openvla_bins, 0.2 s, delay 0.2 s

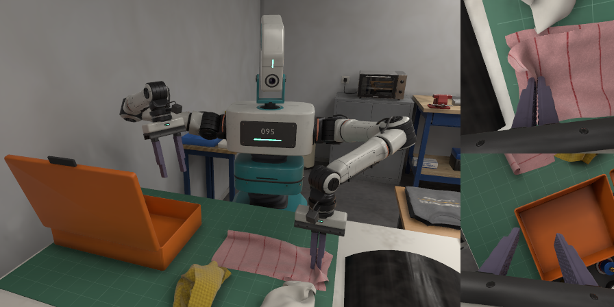R -184 57 1090, 19 97 15, -76 24 -61, 60. L 241 309 937, 1 94 34, -93 -12 35, 4. Base. Camera 629, -1 -94 -34

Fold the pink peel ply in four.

128 128 128 128 128 128 119 127 123 127 128 128 128 12 128 128 128
